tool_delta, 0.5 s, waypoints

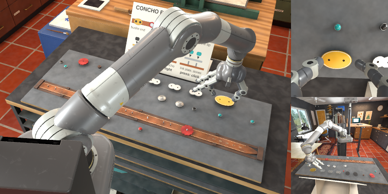R 341 885 856, -1 100 -1, -93 0 38, 66, tips 0 -46 176, 30 123 159, 0 44 178, -30 123 159. Base. Camera 958, 0 73 69, 100 -1 0

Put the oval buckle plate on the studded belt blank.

R487494505501499500501i500502499m500500499r500502499 B500500500
